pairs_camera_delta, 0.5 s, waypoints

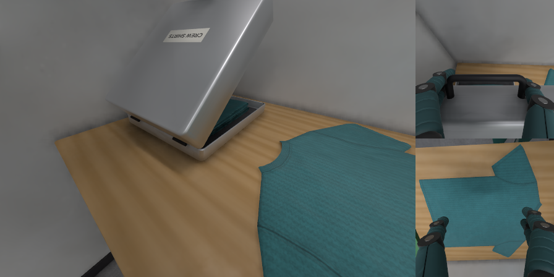R 341 -26 -38, 0 84 55, -77 -35 54, 126, tips 0 -75 146, 12 74 147, -12 74 147. L 42 -448 503, 43 30 85, 76 39 -53, 121, tips 0 75 145, 12 -60 148, -12 -66 146. Base. Head 40 33. Camera 265, 0 -84 -55

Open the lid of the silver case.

R: position x=+0 y=+0 z=+0 rotation rx=+0.0 ry=+0.0 rz=+0.0 | L: position x=-19 y=-16 z=-37 rotation rx=+4.4 ry=+1.4 rz=-3.0 grip=-15 thumb thumb_x=+0 thumb_y=-33 thumb_z=+8 index index_x=+0 index_y=+23 index_z=+2 middle middle_x=+0 middle_y=+34 middle_z=+3 | base forward=+0 left=+0 turn_left=+0.0 | head pan=-0.1 tilt=+0.0
